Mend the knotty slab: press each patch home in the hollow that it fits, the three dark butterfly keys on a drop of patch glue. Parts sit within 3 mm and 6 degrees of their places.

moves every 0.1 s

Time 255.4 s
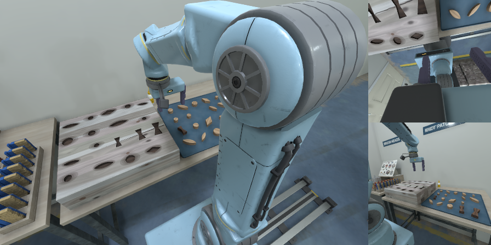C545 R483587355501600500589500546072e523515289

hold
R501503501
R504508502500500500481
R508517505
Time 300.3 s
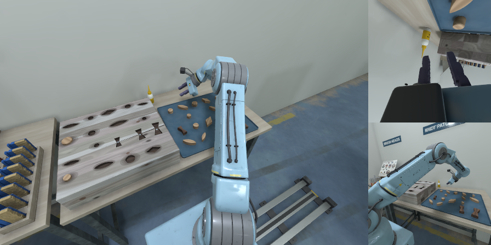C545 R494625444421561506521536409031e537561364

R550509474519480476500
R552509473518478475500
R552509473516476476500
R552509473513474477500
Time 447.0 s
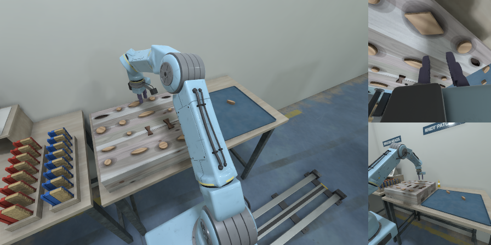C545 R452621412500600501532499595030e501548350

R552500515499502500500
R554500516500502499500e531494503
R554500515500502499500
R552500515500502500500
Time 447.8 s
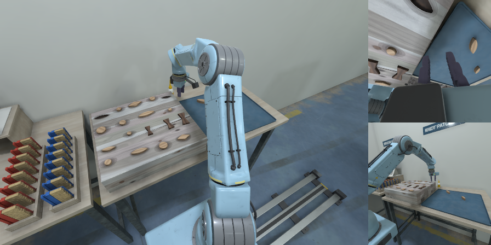C545 R498621425500600500539500592030e525545353

R552508515500502500500
R552510515500502500500
R551513514500502500500
R551515514500502500500
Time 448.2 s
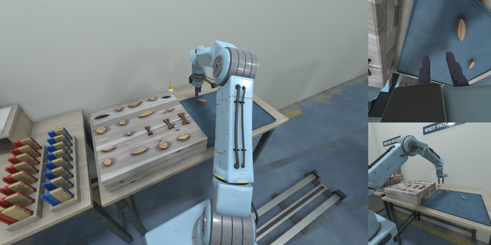C545 R521625431500600500542500591030e536549356

R550516514500502499500
R552517515500503499500
R551517514
R551516514500502500500
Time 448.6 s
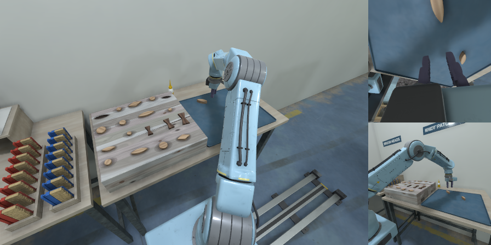C545 R543633438500600499545500590030e546557360

R549516514
R549516514501501500500
R543513511
R535511509
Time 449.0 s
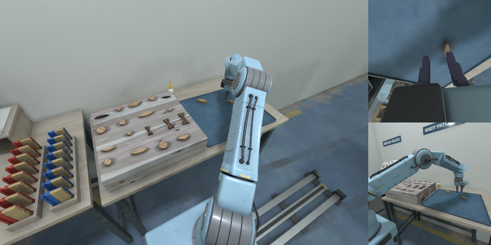C545 R564639444500600500546500589030e555568365

R523508507
R514505504
R506501502
R502500501
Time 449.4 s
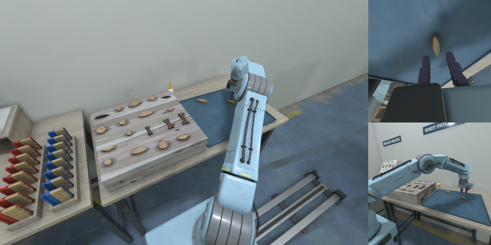C545 R571641446500600500546500589030e558574367

hold
hold
R500508501
R500515502
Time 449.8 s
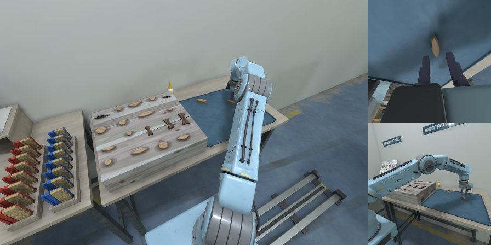C545 R571642446500600500546500589030e558574368

R500518502499501500500
R500514501e504509502
R500511501
R501507500
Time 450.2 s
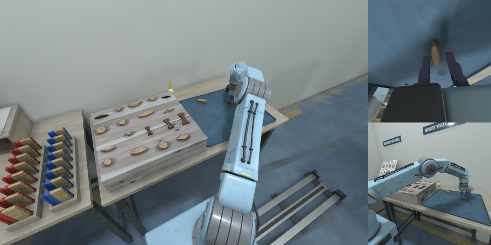C545 R571649447500600499547500588030e559578369

R501503501
R502501502
hold
hold
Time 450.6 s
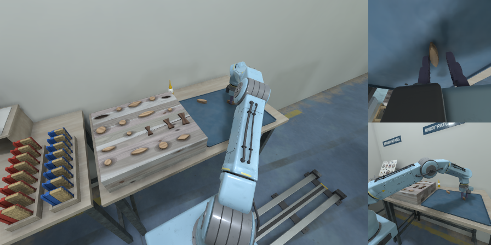C545 R571650447500600499547500588030e559579369

hold
R500500500500500500470
hold
hold
hold
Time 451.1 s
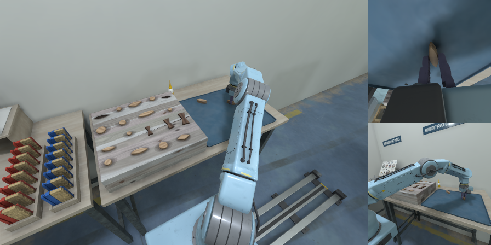C545 R571650447500600499547500588016e559579369

hold
hold
hold
hold
R500493500
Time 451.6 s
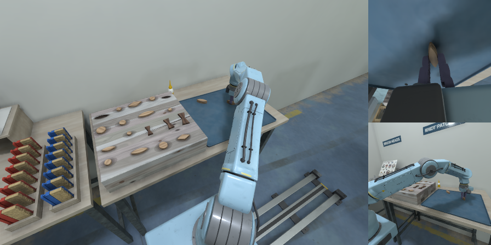C545 R571650447500600499547500588015e559579369

R499485500
R495475500
R489469498500499500500
R473469495500496500500
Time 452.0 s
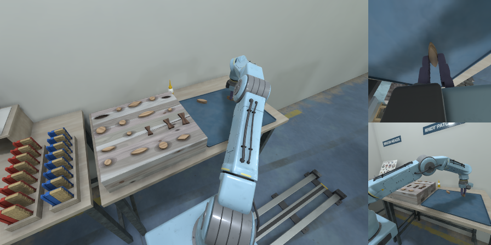C545 R569640447500600500546500589015e557575368

R458474493500493500500
R450479492500489500500
R449482491500485500500
R448483491500484500500
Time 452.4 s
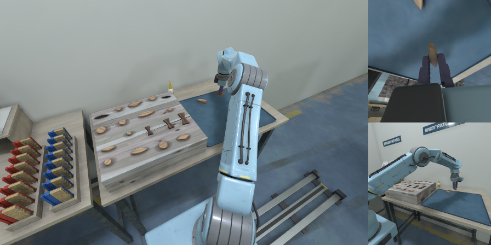C545 R549630443500600500531500595015e548563364

R447483491500484500500
R447483491499483501500
R447484491499483501500
R447485491500483500500
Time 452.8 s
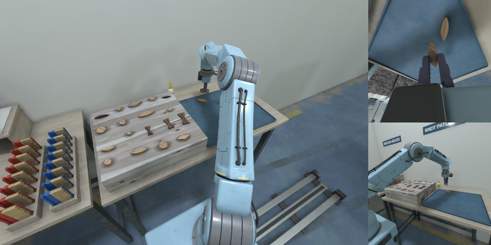C545 R529624440500600500510500600015e539556361

R445486491500483500500
R446489491500483500500
R446494491500483500500e479499500
R445498491500485500500
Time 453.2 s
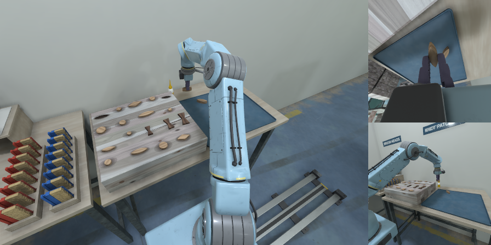C545 R502618435500600500480500598015e528553359

R447502492500488501500
R453503492500492501500
R461503493500496500500
R473502496
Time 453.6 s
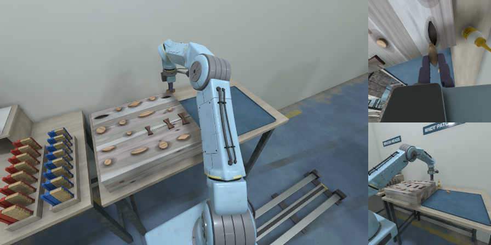C545 R482619432500600500468500595015e518555360

R483502498
R493500499
hold
hold
